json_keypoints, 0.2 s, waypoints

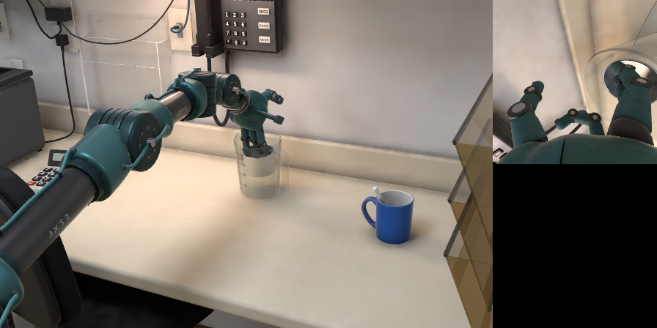R 1020 8 172, 80 -8 -60, -57 21 -79, 126, tips 0 -64 145, 35 64 147, 12 74 147, -12 99 132, -35 -22 98. Camera -410 -696 765, 80 43 -41, 46 -89 -5
{"arm": {"points": [923.7, 17.0, 242.9, 1061.3, -7.6, 229.5, 978.0, 23.2, 113.5], "thumb": [0.0, -63.6, 144.6], "index": [34.5, 63.5, 147.5], "middle": [11.5, 74.0, 146.7], "ring": [-11.5, 99.3, 132.1], "little": [-34.5, -21.5, 97.7]}}

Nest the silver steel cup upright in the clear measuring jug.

{"arm": {"points": [926.8, 18.1, 204.7, 1063.9, -6.5, 188.4, 979.0, 23.9, 74.6], "thumb": [0.0, -62.6, 144.6], "index": [34.5, 52.0, 149.3], "middle": [11.5, 74.4, 146.5], "ring": [-11.5, 107.8, 124.0], "little": [-34.5, -21.5, 97.6]}}
